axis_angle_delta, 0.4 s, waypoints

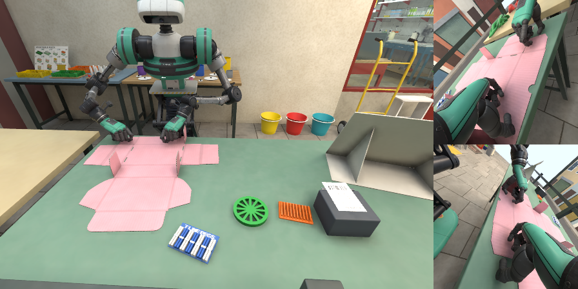R 401 -199 778, 2 8 -100, 25 97 8, 26, tips 16 19 106, 16 75 107, 6 44 74, -10 40 66, -21 39 60. L 404 40 780, 8 -5 -100, -76 64 -9, 24, tips 15 -20 105, 16 -75 107, 6 -43 74, -10 -40 66, -22 -39 60. Base. Camera 1254 250 1297, -85 2 -53, 2 100 1

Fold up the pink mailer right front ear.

right position: 0.2 0.7 -0.1; rotation: 0.61 -0.02 -0.79 0.6; gripper: 2.6; thumb: 0.1 -0.1 0.0; index: 0.0 0.0 0.0; middle: 0.0 0.0 0.0; ring: 0.0 0.0 0.0; little: 0.0 0.0 0.0
left position: 0.1 0.0 -1.1; rotation: -0.99 0.05 -0.12 0.5; gripper: 2.8; thumb: 0.3 0.3 0.2; index: 0.0 0.0 0.0; middle: 0.0 0.0 0.0; ring: 0.0 0.0 -0.1; little: 0.0 0.0 0.0
base: 0.0 0.0 0.0
